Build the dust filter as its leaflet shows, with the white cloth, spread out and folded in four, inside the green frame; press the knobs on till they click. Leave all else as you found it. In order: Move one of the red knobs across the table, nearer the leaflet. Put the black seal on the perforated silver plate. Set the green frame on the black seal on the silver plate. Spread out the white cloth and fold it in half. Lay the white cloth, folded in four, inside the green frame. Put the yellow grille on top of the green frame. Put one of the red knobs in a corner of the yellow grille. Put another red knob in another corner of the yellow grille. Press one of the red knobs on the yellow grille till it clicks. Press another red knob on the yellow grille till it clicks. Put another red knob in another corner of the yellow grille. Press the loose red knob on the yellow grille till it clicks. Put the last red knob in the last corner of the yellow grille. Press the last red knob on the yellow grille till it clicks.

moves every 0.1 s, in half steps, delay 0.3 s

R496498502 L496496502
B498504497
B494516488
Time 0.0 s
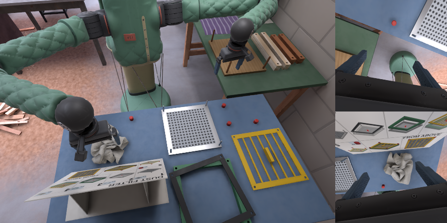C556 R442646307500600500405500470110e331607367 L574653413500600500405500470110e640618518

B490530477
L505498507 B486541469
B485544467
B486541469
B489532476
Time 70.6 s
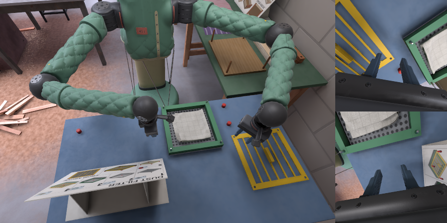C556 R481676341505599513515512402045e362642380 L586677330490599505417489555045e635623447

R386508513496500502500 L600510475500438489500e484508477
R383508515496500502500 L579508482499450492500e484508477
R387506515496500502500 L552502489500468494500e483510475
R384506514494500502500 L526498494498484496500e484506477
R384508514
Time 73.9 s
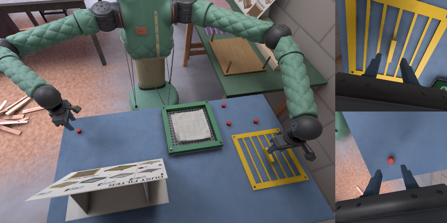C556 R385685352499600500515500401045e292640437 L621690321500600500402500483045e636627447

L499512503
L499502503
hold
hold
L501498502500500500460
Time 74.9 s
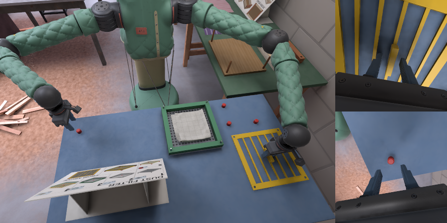C556 R385685352499600500515500401045e292640437 L621703320500600500402500483030e635632447

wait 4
L502488504
L502474504
L501446502
L499420503
L492406506e490464491
L481412510
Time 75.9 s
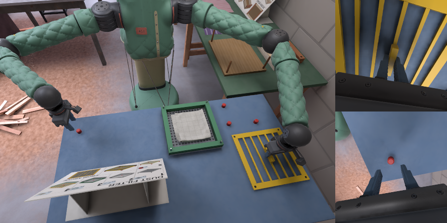C556 R385685352499600500515500401045e292640437 L622701321500600500402500483013e635631447

L454436520
L429468532
L412488539
L405494542e498500496
L399498545e496494495
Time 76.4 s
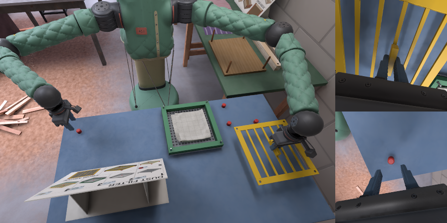C556 R385685352499600500515500401045e292640438 L617681322500600500402500483013e636623449

L399500545500502500500
L403498543
L401498542
L402498541e484498478
L401498544e484498477
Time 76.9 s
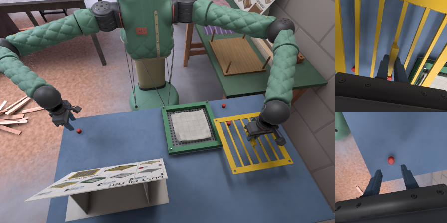C556 R385685352499600500515500401045e292641437 L592680333501600500401500483013e638621452

L403498543e484500477
L399500545e479502470
L401500544e475500467
L405498542e475502467
L405498542501502502500e472500464
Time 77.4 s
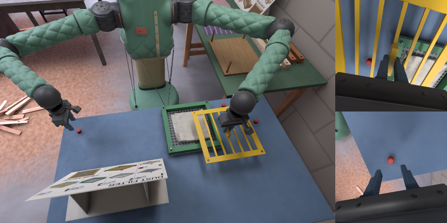C556 R385685352499600500515500401045e292640437 L566681344501600500401500483013e637620450

L411502540e468502461
L423506535e473504466
L436510529e473506468
L455508521
L472506516
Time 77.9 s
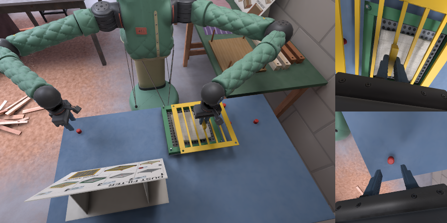C556 R385685352499600500515500401045e292640437 L541682354500600500401500484013e631619443

L489502509
hold
hold
hold
hold
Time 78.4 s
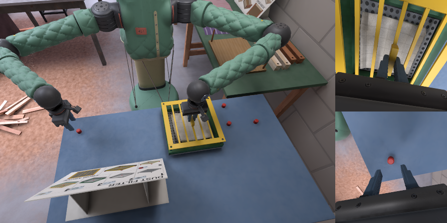C556 R385685352499600500516500401045e292641437 L530684359500600500401500484013e628619439

L501498502
L503504501
L503510501
L503514501
L501518502
L501522502
L501520502
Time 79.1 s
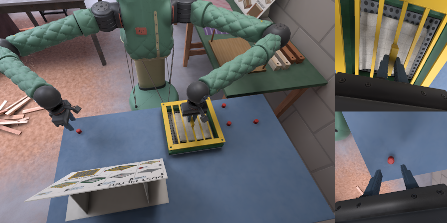C556 R385685352499600500515500401045e292641437 L530686359500600500401500484013e628620439

L501514502
L501506502
hold
hold
hold
